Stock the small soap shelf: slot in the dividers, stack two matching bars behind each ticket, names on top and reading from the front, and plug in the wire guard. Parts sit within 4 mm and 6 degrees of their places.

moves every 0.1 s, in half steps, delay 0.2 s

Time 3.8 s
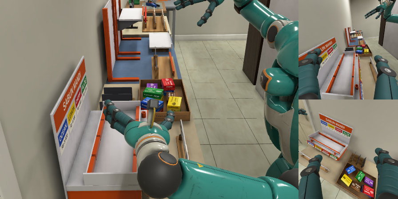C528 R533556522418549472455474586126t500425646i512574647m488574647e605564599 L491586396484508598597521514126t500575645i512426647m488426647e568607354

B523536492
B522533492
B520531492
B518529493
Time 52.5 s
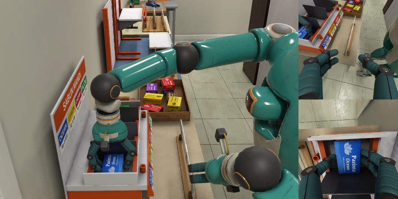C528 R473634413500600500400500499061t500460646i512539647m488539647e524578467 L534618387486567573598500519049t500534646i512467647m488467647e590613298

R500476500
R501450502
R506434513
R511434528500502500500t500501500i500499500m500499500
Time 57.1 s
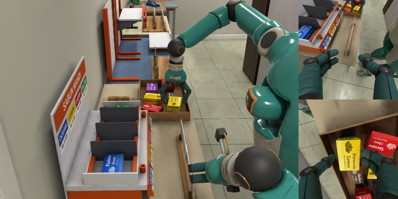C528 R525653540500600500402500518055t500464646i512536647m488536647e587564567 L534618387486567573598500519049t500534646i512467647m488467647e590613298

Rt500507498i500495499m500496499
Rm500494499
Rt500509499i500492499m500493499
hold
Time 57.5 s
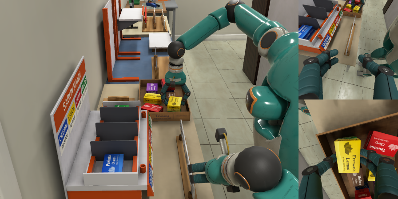C528 R525654540500600500402500518051t500466645i512534646m488534646e587564567 L534618387486567573598500519049t500534646i512467647m488467647e590613298

R500498500m500493499
R499486498
R496470493
R490452480
R480442462500498500500e486490496
R469438441e469502493
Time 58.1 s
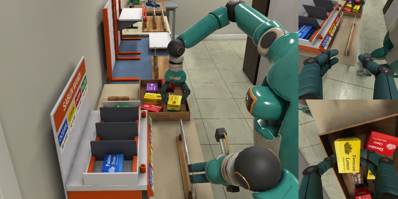C528 R524649539500600500402500518050t500466645i512534646m488534646e587562567 L534618387486567573598500519049t500534646i512467647m488467647e590613298

R459436423500496500500
R453438410500494500500
R451440402498494501500
R448440401498496501500
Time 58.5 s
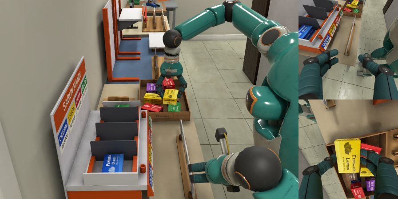C528 R517636525500600500401500516050t500466645i512534646m488534646e577566565 L534618387486567573598500519049t500534646i512467647m488467647e590613298

R448440401500496500500
R450440398500494500500
R450444398500494500500
R448454399500494500500
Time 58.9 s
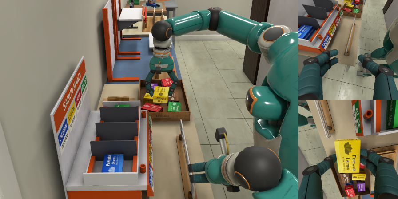C528 R506623503499600500401499512050t500466645i512534646m488534646e556571555 L534618387486567573598500519049t500534646i512467647m488467647e590613298

R447466397500494500500
R445478391500494500500e421496407
R445488389500494500500e427494401
R442496388500494500500e436496396
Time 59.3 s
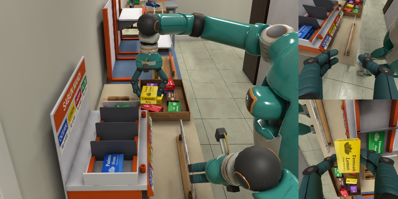C528 R495613481500600500400500507050t500466645i512534646m488534646e537572536 L534618387486567573598500519049t500534646i512467647m488467647e590613298

R442502388498494501500
R445502391499494503500
R448504399
R456508413501496502500
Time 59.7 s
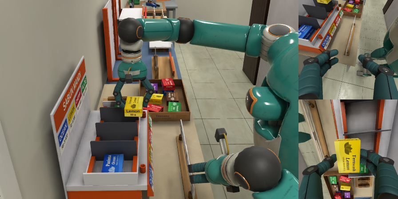C528 R483613457501600500400501503050t500466645i512534646m488534646e525571512 L534618387486567573598500519049t500534646i512467647m488467647e590613297

R464510432501496502500
R476508455499496503500
R485504473
hold
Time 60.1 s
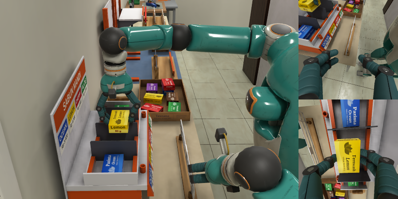C528 R474614439500600501400500500050t500466645i512534646m488534646e522571494 L534618387486567573598500519049t500534646i512467647m488467647e590613297

R497502497
hold
R500500500
hold
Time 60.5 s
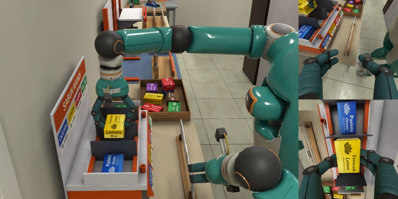C528 R473615437499600500400499499050t500466645i512534646m488534646e521571492 L534618387486567573598500519049t500534646i512467647m488467647e590613297

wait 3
R501508502
R499516503
R499530503502500499500
R501542502
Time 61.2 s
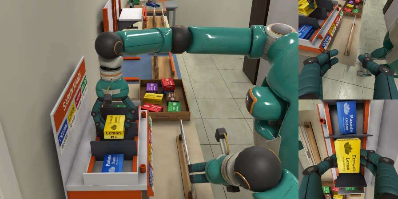C528 R473616437499600500400499499050t500466645i512534646m488534646e521572493 L534618387486567573598500519049t500534646i512467647m488467647e590613297

R502552499
R502554499
R500550500e503520501
R500542500
